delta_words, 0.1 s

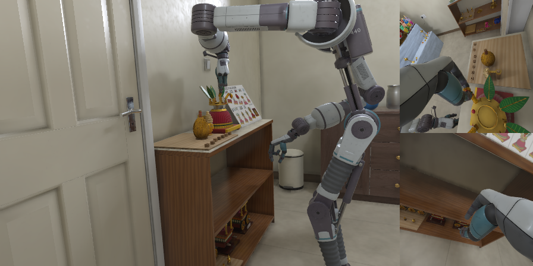R 442 498 1826, -17 98 -9, -79 -8 61, 15, tips 21 33 153, 23 82 155, 9 54 93. L 119 43 1744, -5 97 25, -11 -25 96, 1, tips 22 -42 153, 24 -71 155, 9 -56 79. Base. Camera 1119, -1 16 99, 100 6 0

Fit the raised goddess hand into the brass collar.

R open 1t500501499i500500499m500500500 L down 4 near 1 tipaway 0 close 1t502494498i501505498m500501500 B500500500
